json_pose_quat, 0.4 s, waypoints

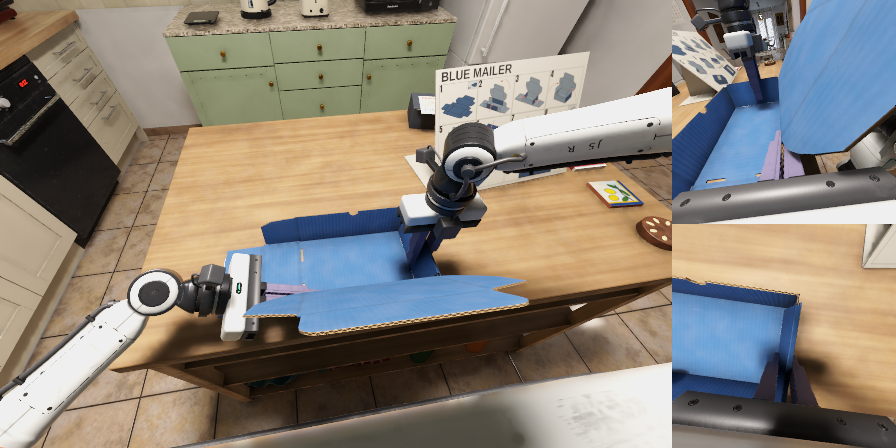R 406 -224 887, 1 1 -100, -3 -100 -1, 18. L 340 -16 893, 0 -90 -43, -100 1 -1, 2. Base. Head -9 52. Camera 144 -11 1360, 62 -9 -78, -15 -99 0
{"right": {"position": [0.406, -0.224, 0.887], "rotation": [0.006, -1.000, 0.013, -0.003], "gripper": 0.018}, "left": {"position": [0.340, -0.016, 0.893], "rotation": [0.375, 0.592, -0.604, 0.379], "gripper": 0.002}, "base": [0.000, 0.000, 0.000], "head": [-0.151, 0.900]}

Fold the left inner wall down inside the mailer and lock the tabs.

{"right": {"position": [0.405, -0.228, 0.882], "rotation": [-0.002, -1.000, 0.017, 0.000], "gripper": 0.008}, "left": {"position": [0.341, -0.014, 0.891], "rotation": [0.377, 0.598, -0.598, 0.379], "gripper": 0.000}, "head": [-0.151, 0.898]}
